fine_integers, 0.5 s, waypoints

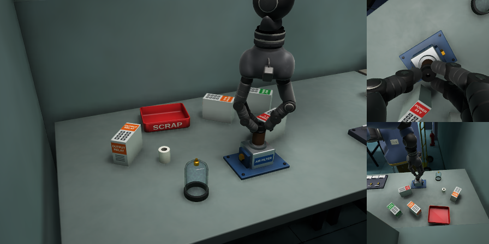R 502 46 119, 0 -1 -100, 79 62 -1, 13, tips 0 -21 176, 15 14 178, -15 15 178. Camera 85 581 482, 70 -53 -48, -61 -79 -1
50158,4595,11859,13741,28250,-123,1309,0,-2071,17634,1517,1435,17817,-1517,1541,17784

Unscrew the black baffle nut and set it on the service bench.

50180,4602,11801,1139,31388,-31,0,0,-565,17036,1517,137,17319,-1517,441,17384
